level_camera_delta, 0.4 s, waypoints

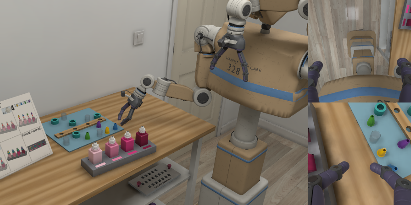R -102 862 1550, -50 84 -19, -33 2 94, 35, tips 0 -26 146, 0 26 146. L 311 464 1257, 0 100 0, -71 0 70, 126, tips 0 75 146, 0 -74 147. Base. Camera 973, 3 44 90, 100 -7 0

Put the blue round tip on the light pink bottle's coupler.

R467549588501527501499t500501500i500499500 L500500500 B500500500
